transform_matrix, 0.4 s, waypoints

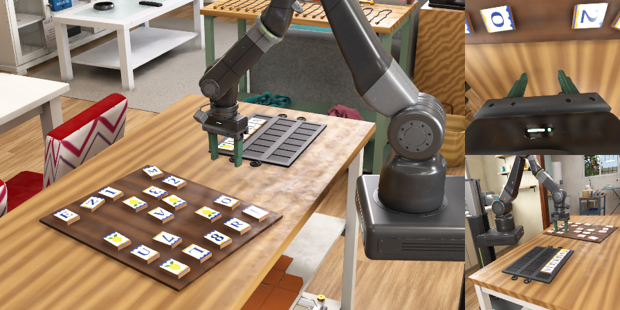R 495 -177 69, 0 -1 -100, 85 -53 0, 64. Camera 353 1395 834, 7 -90 -43, -100 -7 -2
matrix: 0.525 0.851 -0.005 0.495 0.851 -0.525 -0.006 -0.177 -0.007 -0.001 -1.000 0.069; gripper: 0.064

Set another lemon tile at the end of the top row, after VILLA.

matrix: 0.584 0.812 -0.002 0.520 0.812 -0.584 -0.004 -0.020 -0.005 0.001 -1.000 0.060
